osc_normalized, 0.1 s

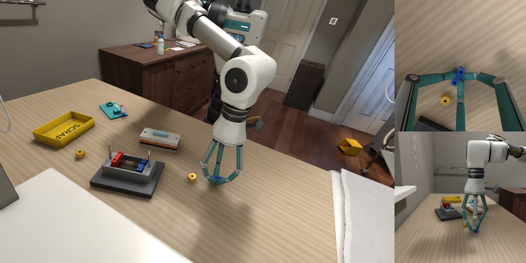R 643 137 807, 0 -1 -100, 97 25 0, 7, tips 0 -16 199, 7 4 199, -5 4 199. Base. Camera 1042 173 1214, -80 -22 -55, -35 93 14

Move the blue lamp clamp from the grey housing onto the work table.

[-0.001, 0.003, -0.012, 0.000, 0.000, 0.000, 1.00, 0.000, 0.000, 0.000, 0.000, 0.000, 0.000, 0.000, 0.000, 0.000, 0.000, 0.000, 0.000]
